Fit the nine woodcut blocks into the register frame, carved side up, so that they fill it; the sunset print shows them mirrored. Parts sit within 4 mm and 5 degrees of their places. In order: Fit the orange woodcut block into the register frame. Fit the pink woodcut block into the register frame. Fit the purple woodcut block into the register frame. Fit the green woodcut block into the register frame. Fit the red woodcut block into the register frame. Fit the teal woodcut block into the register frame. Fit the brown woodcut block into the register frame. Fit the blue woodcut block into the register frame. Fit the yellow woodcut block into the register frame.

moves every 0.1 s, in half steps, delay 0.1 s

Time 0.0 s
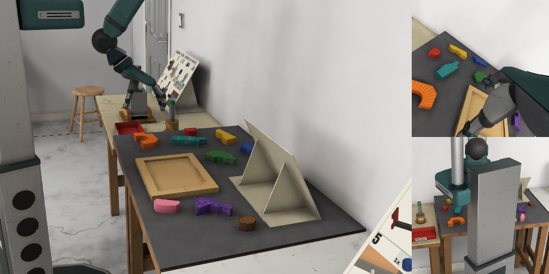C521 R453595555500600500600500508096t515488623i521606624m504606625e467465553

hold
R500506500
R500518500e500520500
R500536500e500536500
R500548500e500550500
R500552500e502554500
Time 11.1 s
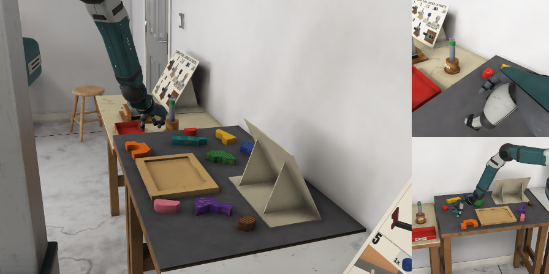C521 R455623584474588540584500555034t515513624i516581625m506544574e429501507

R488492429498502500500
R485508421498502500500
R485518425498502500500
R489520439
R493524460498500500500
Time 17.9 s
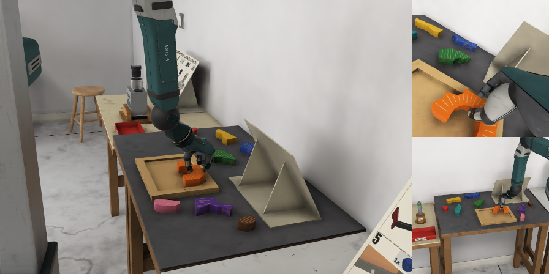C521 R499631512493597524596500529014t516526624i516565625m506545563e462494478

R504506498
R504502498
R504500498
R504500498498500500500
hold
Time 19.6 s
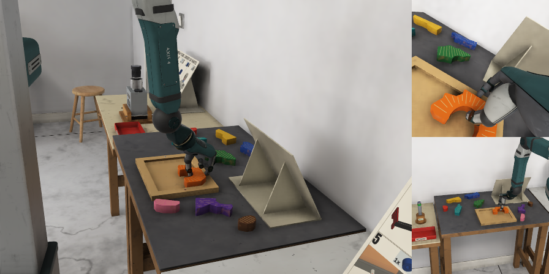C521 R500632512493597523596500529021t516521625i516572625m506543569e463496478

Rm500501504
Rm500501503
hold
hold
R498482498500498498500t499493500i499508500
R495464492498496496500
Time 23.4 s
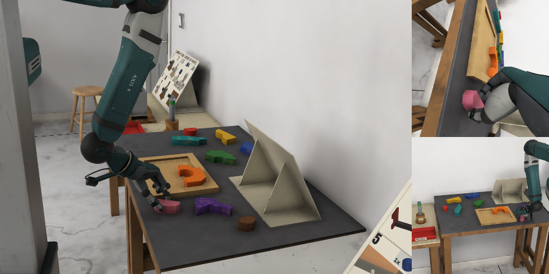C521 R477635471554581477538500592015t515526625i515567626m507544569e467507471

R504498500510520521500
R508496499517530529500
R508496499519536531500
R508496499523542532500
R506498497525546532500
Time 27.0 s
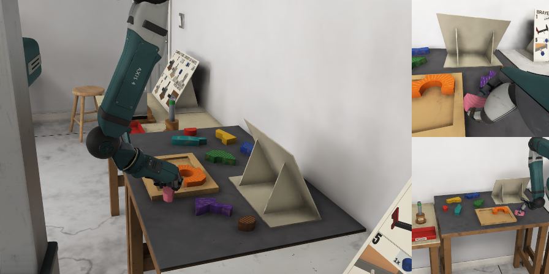C521 R481626484510583555599500483013t516527625i515566625m507544565e468498469

R528486614496474500500
R528488614494476501500
R528490612494478501500
R525492608496480500500
R523496600496482500500
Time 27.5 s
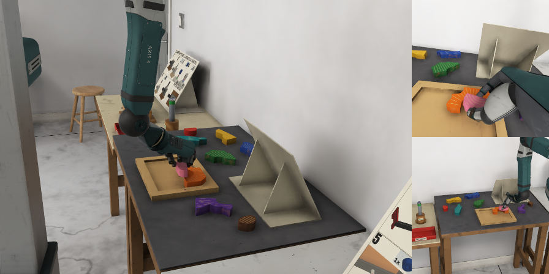C521 R488623509499585553600500503013t516527625i515566625m507544563e461492479

R520498587496486500500
R516502571498488500500
R512508549
R507514530500496500500
R503512512
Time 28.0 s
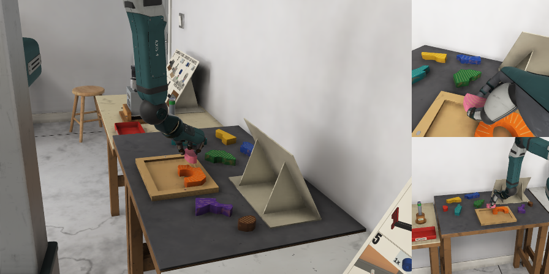C521 R492624531492586550599501515013t516527625i515566625m507544563e456494486

R500504504500498498500
hold
hold
R500504500496498500500t500513497m500501499
R500510500494494499500
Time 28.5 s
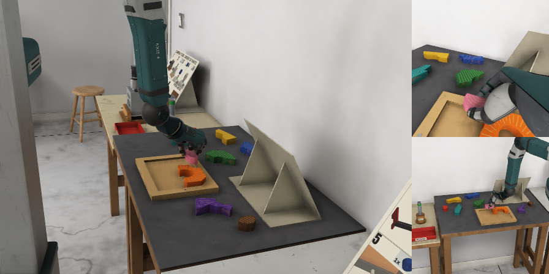C521 R492625532492587549599500516013t516527625i515566625m507544563e456495487

R500516500
R500520500498498500500
R500518500
R500514500
R498508498
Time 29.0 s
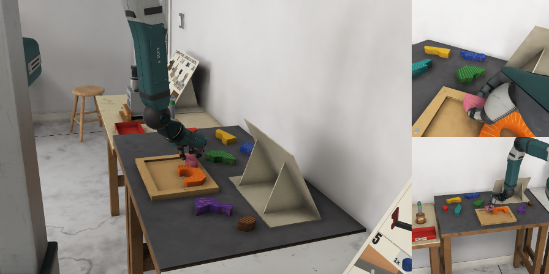C521 R492629532491588546598500518014t515527625i515566625m507545562e456499487

R500504498
R500506498
R500510500
R502510498
R502508496
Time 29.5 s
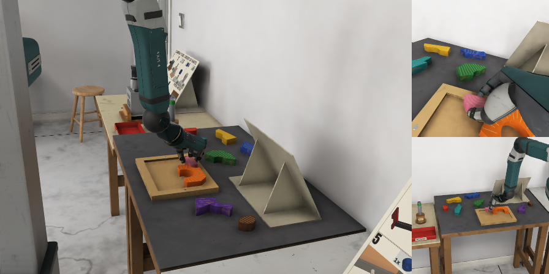C521 R492631532491588546598500518014t515527625i515566625m507545562e456501487

R503504492500502500500
R505502492
R505500492498500500500
R505500492
hold
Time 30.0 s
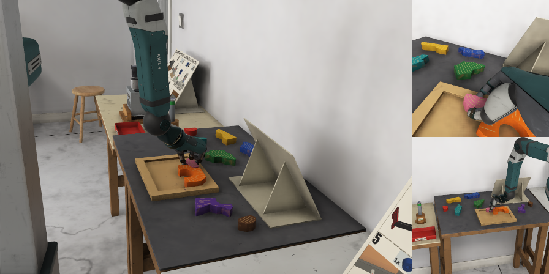C521 R493632530492589546598500518014t515527625i515566625m507545562e457501486

R502500498500500500500
hold
R500498500
Rt500510498i501491498
R500500500t500503499i500497499
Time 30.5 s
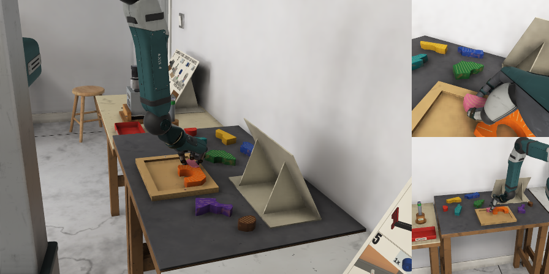C521 R494632529492589545598500518014t515526625i515566626m507545562e457501486

Rt500499500i500501500
Rt500497500i500503500
Rt500495500i500505500
Rt500495500i500505500m500499505
Rt500497500m500498507
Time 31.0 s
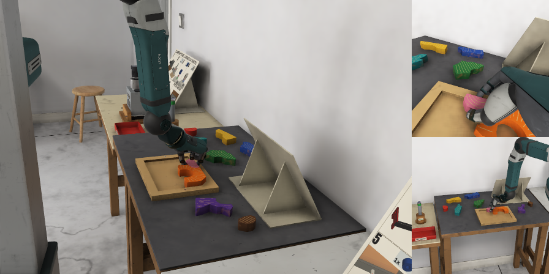C521 R494632529492589545598500518020t515522625i515570626m507545562e457501486

Rt500499500i500501500m500499509
Rt500501500
Rm499500504
R500498500m499500503
hold
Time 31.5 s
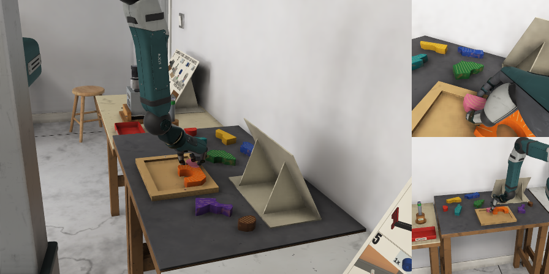C521 R494632529492589545598500518022t515521625i515572626m506543573e457501486

hold
hold
R500484498t500489500i500511500
R501470494498496496500t500480500i500520500
R506462477489488487500
R509464459480478480500
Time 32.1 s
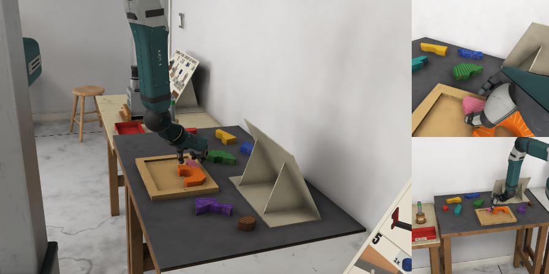C521 R494628528493590544598498520042t515508625i515587626m506543574e457496485

R513472441471470470500
R516484428467466465500
R517492422463462461500
R517496422459462461500
R517500420457462462500
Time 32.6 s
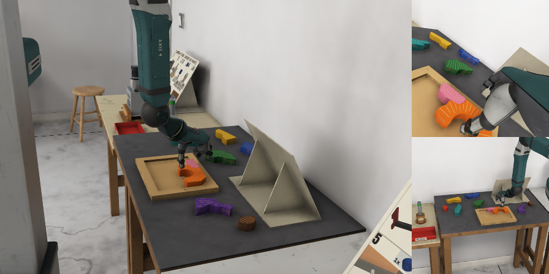C521 R498623513509597521587482546052t515501625i515592626m506543574e461490479

R517502418455462462500
R517504418453464462500
R517506418453466464500
R515510422455470466500
R514510431457472470500
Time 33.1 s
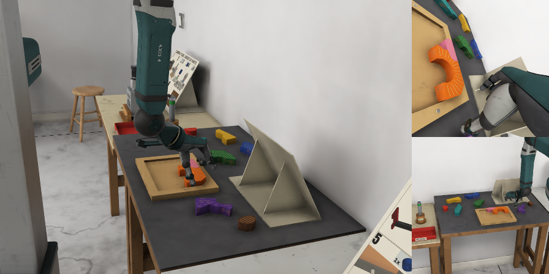C521 R504624489543589487557484581052t515501625i515592626m506543574e468492469

R513510439462476475500
R512512449468482479500
R509516463479488486500
R504520476485494491500
R503512488
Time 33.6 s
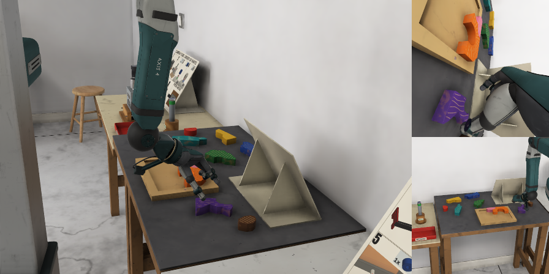C521 R507627476562574474541499591052t515501625i515592626m506543574e471498464

R502504496498498498500
hold
R500500500500500500500
R500502500t500503500i500496500
R500508498
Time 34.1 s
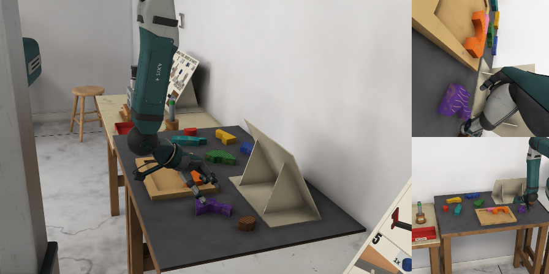C521 R507628475564572473539500592052t515501625i515592626m506543574e471499464

R500516498t500503500i500496500
R500524498t500503500i500496500
R500528500t500503500i500496500
R500524500t500503500i500496500
R498518500t500503500i500496500
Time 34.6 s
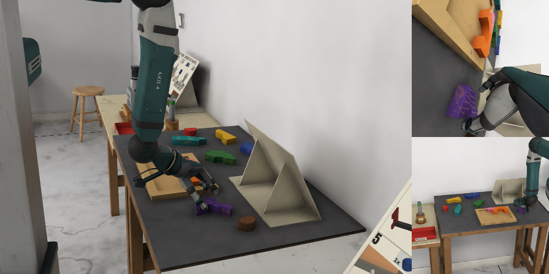C521 R508633474563572473540500592043t515506625i515585626m506543574e471503464

R500510500t500503500i500496500
R500506500t500503500i500496500
Rt500503500i500496500
Rt500503500i500495500
Rt500503500i500495500
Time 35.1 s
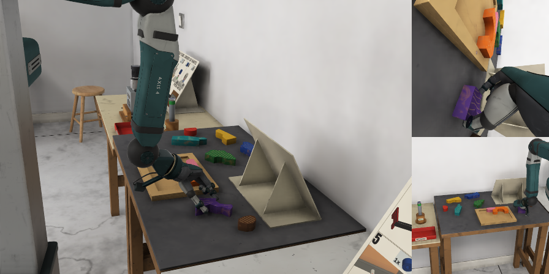C521 R507635474563572473540500592036t515510625i515578626m506543574e471506464

Rt500503500i500494500
Rt500504500i500494500
Rt500504500i500494500
Rt500504500i499494500
Rt500505500i499494500
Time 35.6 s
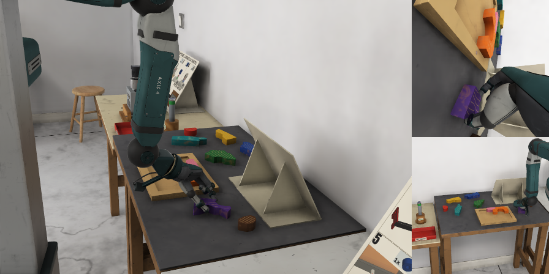C521 R507635474563572473540500592026t515515625i515570626m506543574e471506464

Rt500505500i500493500
Rt500505500i500493500
Rt500502500
R502500500505508512500t501505499i501494498m500500499
R504498500512518523500t500505499m500500497
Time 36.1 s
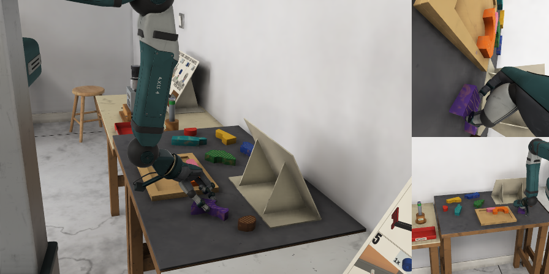C521 R507635474563573473540500592021t515518625i515565626m506543574e471506464

R506496499519526532500
R506494499521532536500i500496499m500500497
R508494499525540536500t501505499m500500497
R508496499527544534500
R508496497529546532500
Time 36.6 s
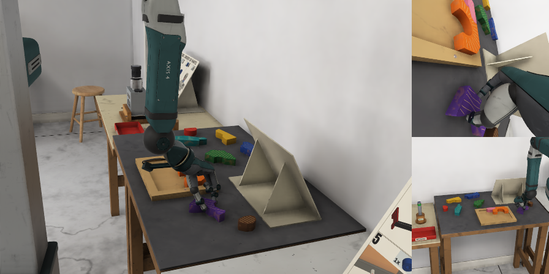C521 R508635474527593476567499574020t515519624i515565626m506544569e472497461

R508496497530548527500
R506498495532550523500
R503500494532552519500
R503500494533552515500
R503500494533552513500
